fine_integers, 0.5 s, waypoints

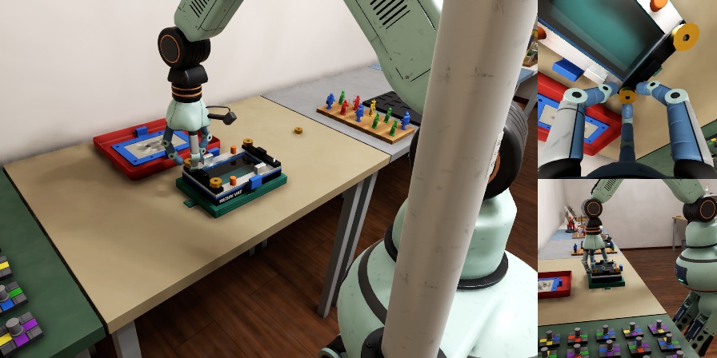R 475 92 79, 0 0 -100, -16 99 0, 30, tips 0 -23 146, 20 12 146, -20 12 146. Base. Camera -133 478 509, 57 -61 -55, -69 -72 8
47492,9176,7884,2537,-31284,-62,3039,0,-2340,14642,1983,1159,14639,-2017,1151,14650,0,0,0

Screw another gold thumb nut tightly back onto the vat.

47507,9195,7868,19506,-24632,-82,3004,0,-2304,14638,2043,1173,14642,-1948,1170,14643,0,-2,0
